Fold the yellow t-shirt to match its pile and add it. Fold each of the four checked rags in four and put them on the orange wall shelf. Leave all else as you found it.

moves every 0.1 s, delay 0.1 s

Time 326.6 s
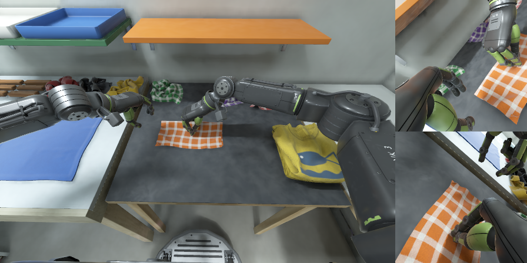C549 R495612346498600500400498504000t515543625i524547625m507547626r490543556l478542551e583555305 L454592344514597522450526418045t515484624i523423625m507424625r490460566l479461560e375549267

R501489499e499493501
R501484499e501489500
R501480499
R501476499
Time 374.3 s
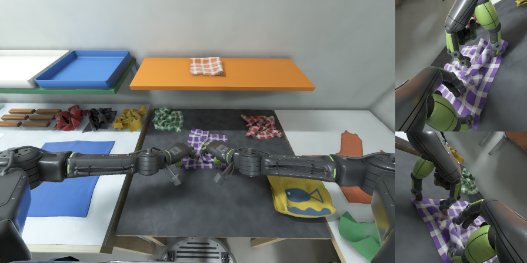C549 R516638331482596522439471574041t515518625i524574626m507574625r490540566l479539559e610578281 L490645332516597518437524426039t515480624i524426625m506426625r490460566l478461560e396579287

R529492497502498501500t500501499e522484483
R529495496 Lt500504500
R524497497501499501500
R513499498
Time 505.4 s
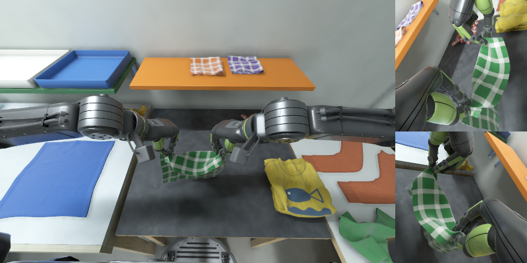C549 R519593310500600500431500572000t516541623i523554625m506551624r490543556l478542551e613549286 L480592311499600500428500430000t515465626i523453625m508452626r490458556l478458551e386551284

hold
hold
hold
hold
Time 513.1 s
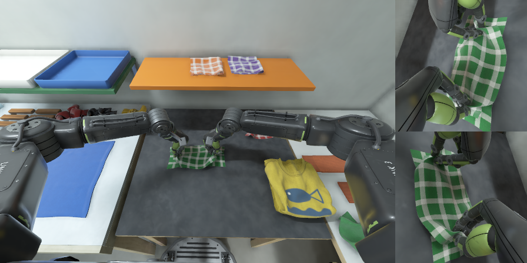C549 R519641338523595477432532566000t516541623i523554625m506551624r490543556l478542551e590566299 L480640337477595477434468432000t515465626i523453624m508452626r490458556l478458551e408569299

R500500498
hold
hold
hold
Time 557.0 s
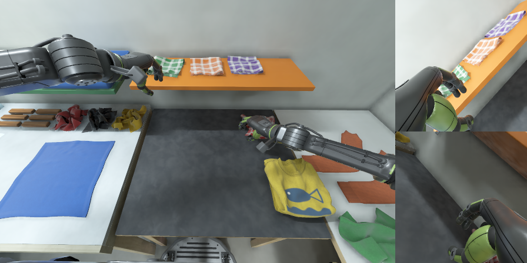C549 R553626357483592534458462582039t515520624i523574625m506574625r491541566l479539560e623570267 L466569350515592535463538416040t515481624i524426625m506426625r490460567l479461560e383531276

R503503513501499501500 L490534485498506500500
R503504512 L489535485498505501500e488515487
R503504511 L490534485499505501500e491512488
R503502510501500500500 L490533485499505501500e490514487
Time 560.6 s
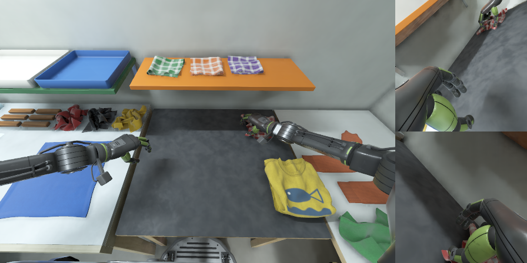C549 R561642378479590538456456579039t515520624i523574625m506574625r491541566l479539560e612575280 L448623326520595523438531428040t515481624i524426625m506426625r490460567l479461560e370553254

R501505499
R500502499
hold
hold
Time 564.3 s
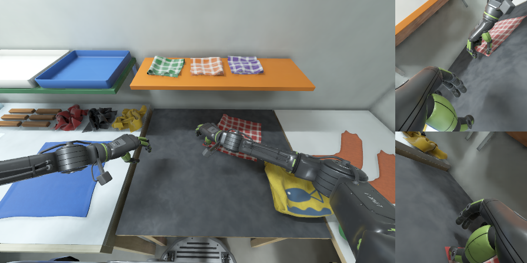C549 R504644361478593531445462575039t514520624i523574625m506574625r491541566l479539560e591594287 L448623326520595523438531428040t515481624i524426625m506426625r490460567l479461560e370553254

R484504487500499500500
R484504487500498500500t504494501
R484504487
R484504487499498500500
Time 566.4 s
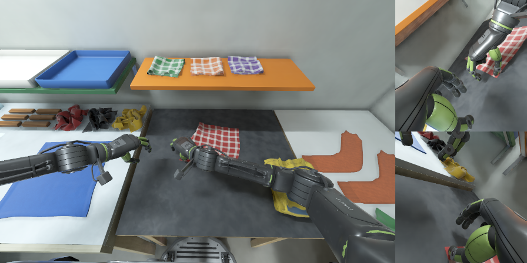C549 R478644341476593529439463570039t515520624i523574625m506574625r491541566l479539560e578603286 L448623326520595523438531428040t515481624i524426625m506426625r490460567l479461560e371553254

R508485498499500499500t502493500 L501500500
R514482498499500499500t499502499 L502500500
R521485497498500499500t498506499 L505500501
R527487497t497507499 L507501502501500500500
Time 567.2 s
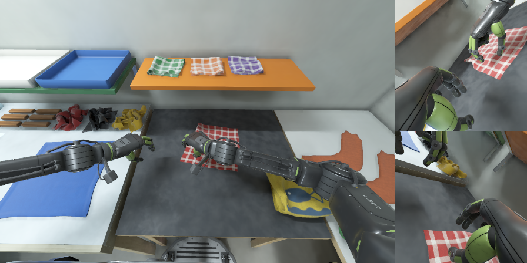C549 R498634338479595525437468571040t515519624i523574625m506574625r491541566l479539560e597592284 L453625329520595524438531428040t515481624i524426625m506426625r490460567l479461560e372556259

R535497494498499499500 L514504507
R533499494 L517505506
R532500493499499499500 L522506507e511509522
R533501493498499498500 L527508509501501499500
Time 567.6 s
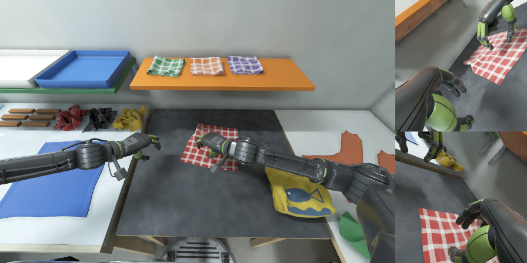C549 R511634336480595523436470571040t515519624i523574625m506574625r491541566l479539560e609586278 L458628332521595525438532429040t515481624i524426625m506426625r490460567l479461560e376560266

R532502492 L531510510
R531503492498500499500 L532511509501501500500
R529503492498499498500 L531510509
R527503493 L530511509501501500500
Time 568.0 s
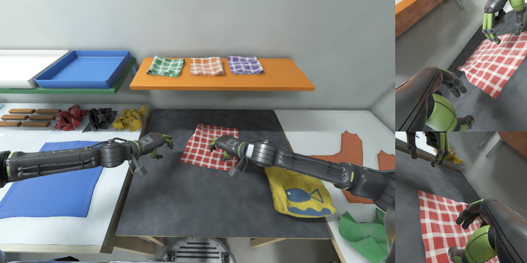C549 R524635333482596520435473571040t515519624i523574625m506574625r491541566l479539560e617581271 L471632337522594525437534430040t515481624i524426625m506426625r490460567l479461560e383567277

R524505494499500499500 L528512508
R522507495e511488491 L526512508
R517506496499500499500e508490494 L521509506500501500500e518509516
R512504498 L515507504e513505512
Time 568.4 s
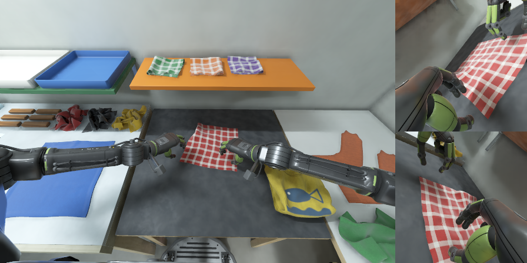C549 R535638331484597518434475571040t515519624i523574625m506574625r491541566l479539560e622576266 L484638341523594525436533431040t515481624i524426625m506426625r490460567l479461560e391573285

R506502498 L508503502e506503505
Le502502501
hold
hold
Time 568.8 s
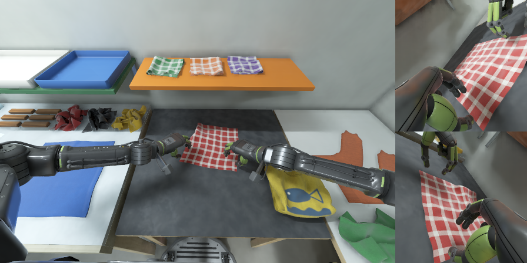C549 R537639331484597518434476571040t515519624i523574625m506574625r491541566l479539560e622575265 L486639342523594525436534431040t515481624i524426625m506426625r490460567l479461560e393574286

hold
hold
R498503499 L505501499
R497507498 L509504500
R497509497 L509506500
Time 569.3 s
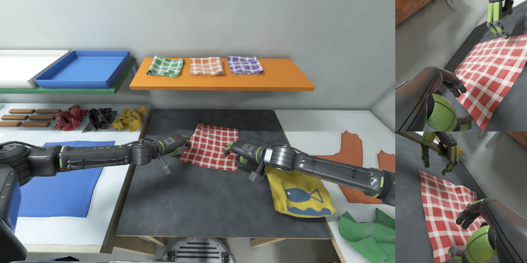C549 R536641331484597518434476571040t515519624i523574625m506574625r491541566l479539560e622577265 L488640342523594525436534431040t515481624i524426625m506426625r490460567l479461560e395576287

R498509497 L506506499
R498510498 L503508499
R498510498 L501508499
L501505499
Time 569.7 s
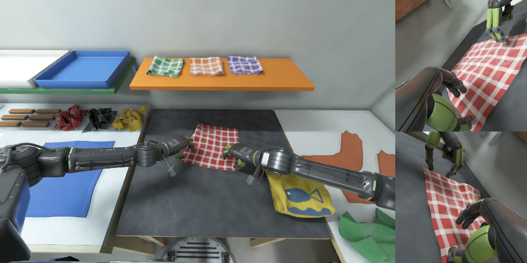C549 R535645330484597518434476571040t515519624i523574625m506574625r491541566l479539560e621580265 L490644342523594525436534431040t515481624i524426625m506426625r490460567l479461560e397579287

L500501499
Rt501500501
R500501499t501499501
Lt501501501
R499502497 L499500496
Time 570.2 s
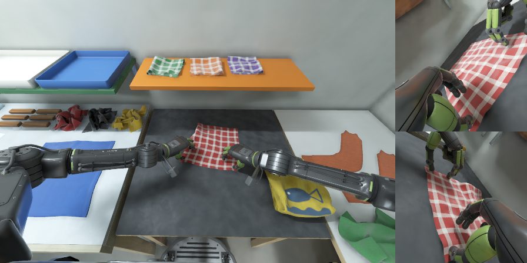C549 R535645330484597518434476571039t514520624i523574625m506574625r491541566l479539560e621580266 L490644342523594525436534431039t514480624i524426625m506426625r490460567l479461560e397579288

R498502495 L497500493
R497502492t502498501 L496501489t501502500
R497501490 L495501486500501500500t501503500
R496501489t503496501 L494501485499501500500t501504500
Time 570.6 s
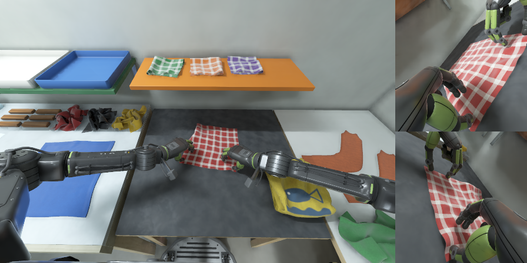C549 R534645328484597518434476571037t514522625i523574625m506574625r491541566l479539560e621581264 L489644338523594525436534431037t515478624i524426625m506426625r490460567l479461560e395580285

R496502489 L493500484
R496502489t502495500 L493500484499500501500t501504500
R496502489 L494501485t501504500e494496496
R495502489t502494500 L494501485499501501500e494496496
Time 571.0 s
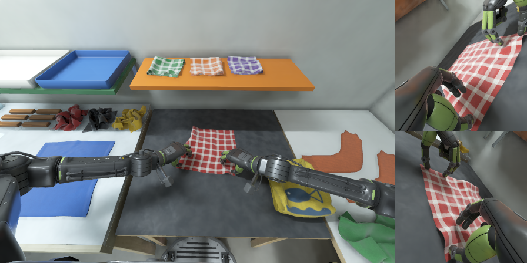C549 R533645324484597518434476571038t515521624i523574625m506574625r491541566l479539560e621582263 L486644332522595524435532431039t516480624i524426625m506426625r490460567l479461560e392579283

R496502489 L494501485t500504501
R495502489t502495501 L494501485499501501500t500504501
R495502489t502495501 L493501485
R495502489t502495501 L493501485499500501500
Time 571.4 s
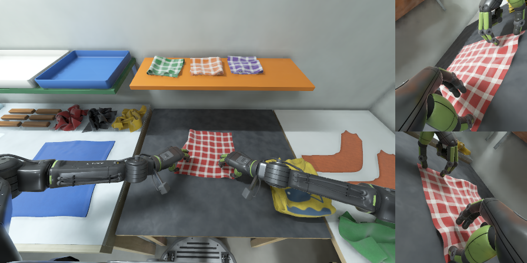C549 R531645320484597518434475571039t515520624i523574625m506574625r491541566l479539560e621584261 L484644326521595522434531432039t516480624i524426625m506426625r490460567l479461560e389578280

R495502489 L493501485498501501500
R494502489500499500500 L493501485t499505500
R494503489 L493501485499501501500
R494503489 L493501485
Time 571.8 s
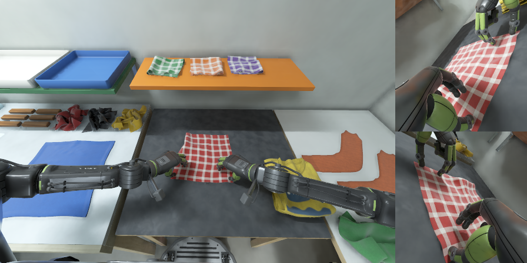C549 R528645316484597518433476570040t515519624i523574625m506574625r491541566l479539560e621585260 L481644320520596520432528432040t515481624i524426625m506426625r490460567l479461560e386577276

R494503489 L493501485499501501500
R494503489 L493501486498501501500
R493503489 L493501486
R493503489 L493501486499500501500t501503501
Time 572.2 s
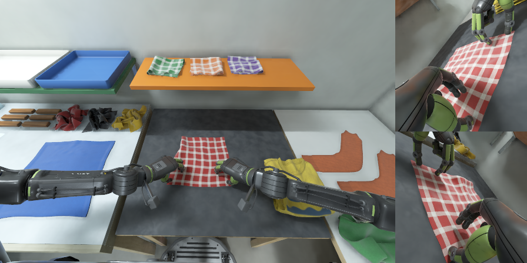C549 R526645313484597518433476570040t515519624i523574625m506574625r491541566l479539560e620587259 L478644315519596518431527432041t514482624i524426625m506426625r490460567l479461560e383576273

R494503489 L493501485499501502500
R495503490500499500500 L494501488
R496503492 L495501491499500501500t501503501
hold
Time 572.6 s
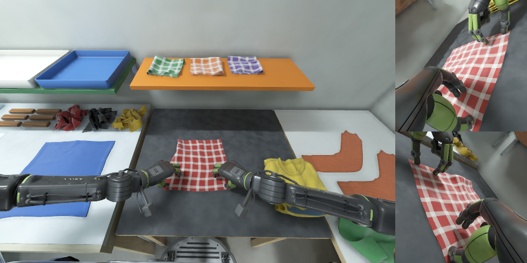C549 R524645310484597518433476570040t515519624i523574625m506574625r491541566l479539560e619589259 L476644310517597517430524432040t515481625i524426625m506426625r490460567l479461560e381575270

hold
hold
R499503499498500499500t502493500i500502500m500503500 L500501499499500501500t501506500i500498500m500498500
R499504499497500498500 L501502500497500502500e503495509
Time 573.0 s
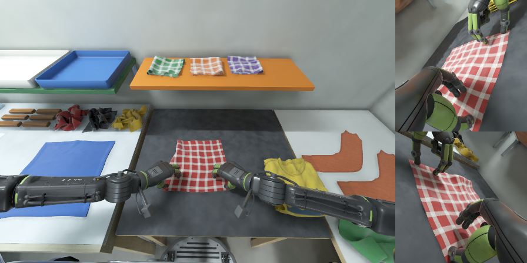C549 R523645309484597517432477570041t515519624i523575625m506574625r491541566l479539560e619589260 L476644310516597516430523432040t515481625i524425625m506425625r490460567l479461560e381575271

R498504500495501496500t502493500 L502502501496500504500t500506500e507493515
R498504501494501495500 L502502501495500506500t500506500
R498504501494500494500t503494501 L501503501494500506500
R499504499494500494500 L501503501494500506500
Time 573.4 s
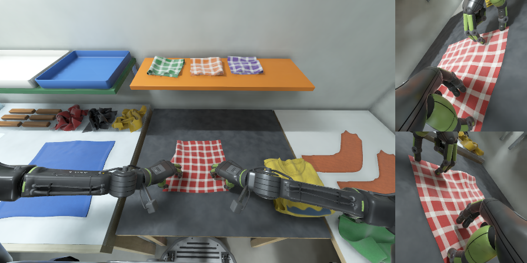C549 R522646310491599510431487572046t516516624i523576625m506577625r491541566l479539560e616589265 L476645310509599509429513431045t515484625i524424625m506424625r490460567l479461560e384572277

R499505499494500494500t502496501e493496516 L501502500494500506500t500503500
R500505499494500495500e493496515 L500502500495500506500
R500504499494500496500t501497500e494499510 L500502500496500505500t500501500
R500504498496500496500t501498500e496501506 L500501499497500503500
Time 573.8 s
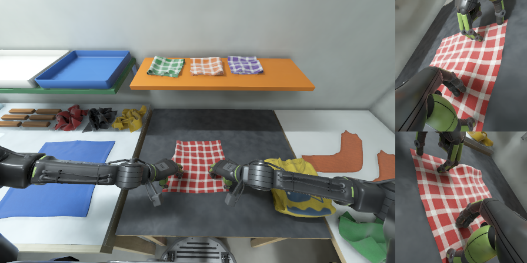C549 R522647310499600501431499572047t516515625i523576625m506577625r491541566l479539560e613587271 L476646310501600501428502430046t516485624i524424625m506424625r490460567l479461560e388569283

R501503498t500499500
Rt499504500i500499500m500499500l500500499 Lt499500500
Rt499511499i500496500m500496500r499500497l500500497
Rt500517497i500493499m500493498
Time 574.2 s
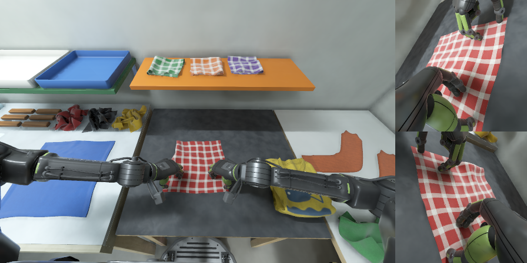C549 R522647310501600500431501572043t516518624i523576625m506576625r490541566l479539559e613587272 L476646310500600500428500430046t515484624i524424625m506424625r490460567l479461560e389569284

Ri500493500m500493499r500500497l501500497 Lt499499500
Rt500506499r500500497l501501498 L500500500
Rt499502500i499495500m500497500l501501498 L500500500500500501500t500495500i500505500m500505500
R501502498t500508498i499491498m500494499r500500497l500500498 L501500500t500495500
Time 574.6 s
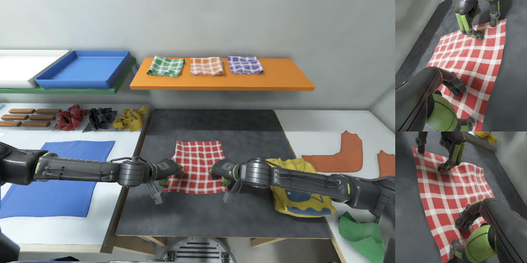C549 R522647310501600500431500572025t516530622i524571625m506568624r490541562l479540556e613588272 L476646310500600500428500430044t515483624i524424625m506424625r490460567l479461560e389569284

R500502499t499497502i500496500m500498501r500500505l500499504 L501500501t500495500i500505500m500505500
R500502500t499497503m500499502 L501500501t500495500i500506500m500505500
R500502501t499496503i500498501m500498502 L501500501500500500500i500506500m500505500
R500502500t500502501i500498501r500500501 L502500501t500496500i499506500m500505500
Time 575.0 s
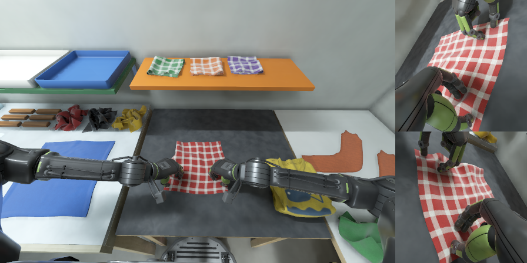C549 R521647310501600500431500572021t515530624i524567625m506565625r490540566l479539559e612588272 L477646311500600500428500430032t515477625i524428626m506432625r490460567l479461560e389569284

R500502501t500504500i500496500m500495500 L502500501t500495500i499507500m500505500
R500503501t500506500i500495500m500495500 L502501501t500495500i499507500m500505500
R500503501t500505500i500495500m500495500 L501501501t500495500i500508499m500505500
R500503501t500505500i500495500m500495500 L501501501t500495500i500508499m500505500
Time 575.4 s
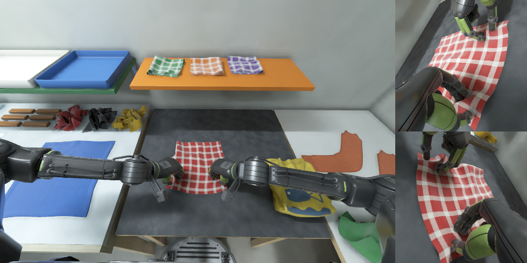C549 R521647311501600500431500572011t515535625i524562625m506559625r490540566l479539560e611588273 L478646312500600500428500430019t515471625i524435626m506438626r490460567l479461560e390569285

R500503500t500505500i500495500m500495500 L501501501t500495500i500508499m500505500
R500503500t500505500i500495500m500495500 L501501501t500495500i499507500m500506500
R500503500t500505500i500494500m500495500 L501501501t500495500i499507500m500506500
R500503500t500506500i500494500m500495500 Lt500495500i499508499m500506500
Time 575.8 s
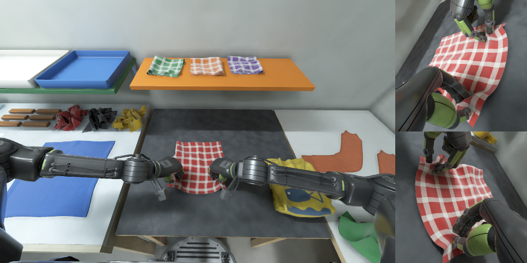C549 R520647312501600500431500572001t515539625i524558626m506553626r490540566l479539560e611588274 L479646312500600500428500431009t515466625i524440627m506445626r490460567l479461560e391569286

R500503500t500507500i499493500m500494500 L500501501t500495500i499509499m500506500
R500503500t500507499i499493499m500494499 L501501501t500495500i499509499m500506500
R500504500t500502498i499492498 L501501501t500494500i499503499m500506500
R499504500t501514496i499495498m499495497 L501501501t500492500i499501499m500505499
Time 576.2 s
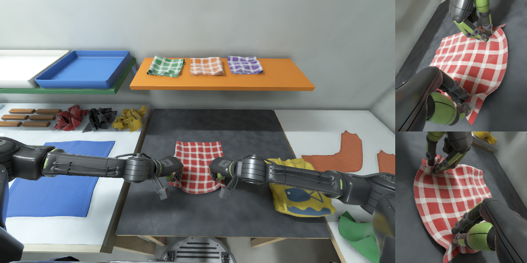C549 R520646313501600500431500572000t515539626i524550626m507550626r490540566l479539560e610588275 L479646313500600500428500430001t515464626i524446627m507450627r490460567l479461560e391569287

R499504501499500500500t502524492i498493497m498491495r500500497l500500497 Lt500490497i499507497m499505497r500500499
Rt503532488i497491496m498488493 Lt501480493i498511496m498509495r500500497l500500498
Rr500500497l501500497 L500502500t502472488i497514494m498514492
Rr500500497l501501498 Lt503470487r500500497l501500497
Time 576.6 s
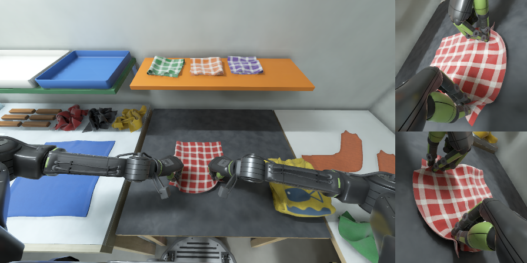C549 R519647313501600499431501572000t515547624i524550625m506547624r490540563l479539557e610588275 L480646314500600500428500430000t515464626i524451625m505451626r490460564l479461558e392569287

Rr500500497l501501498 Li496512495r500500497
Rr500500497l500500498 Lr500500497l501499497
Rr500500497l500500498 Lr500500497
Rl500500498 Lr500500497l500500498
